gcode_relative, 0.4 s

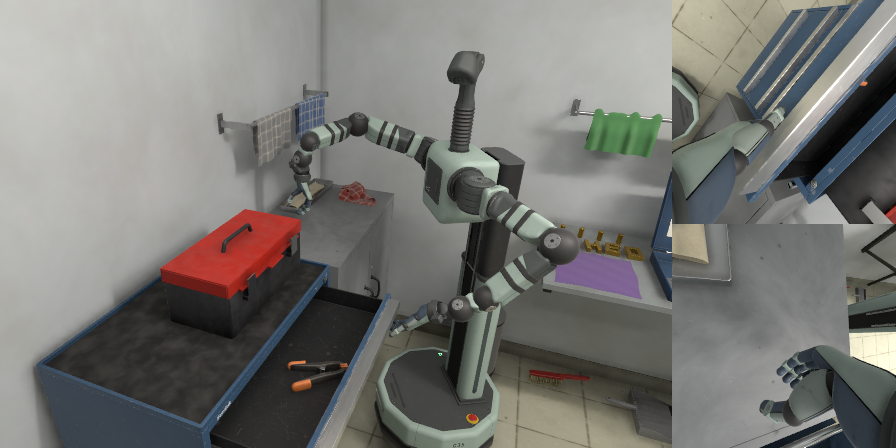R 591 -241 1011, 63 12 -76, -77 -2 -64, 36, tips 12 15 104, 18 64 105, 3 64 105, -10 64 102. L 358 364 945, 85 -46 24, -21 12 97, 0, tips 54 -81 67, 20 -68 88, 4 -71 93, -11 -66 89. Base. Camera 667 1391 1734, -13 -89 -44, -99 14 2

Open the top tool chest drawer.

T1 G91 G1 X0.0 Y0.0 Z0.0 A0.0 B0.0 C0.0 S36.1
T2 G91 G1 X-20.3 Y11.5 Z0.9
